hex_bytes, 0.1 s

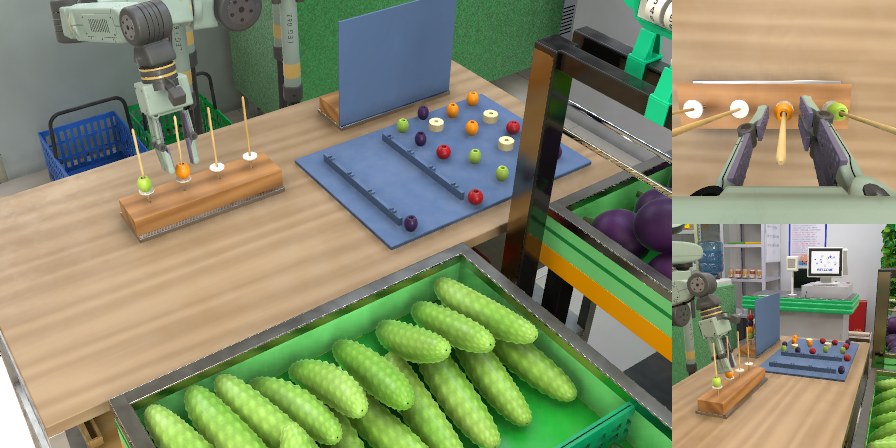R -293 821 1266, 15 96 -25, -85 0 -53, 39. Base. Camera 934, -1 61 79, 100 1 0

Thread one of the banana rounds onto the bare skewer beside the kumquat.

86A7FD6A8800800800AD8800800800
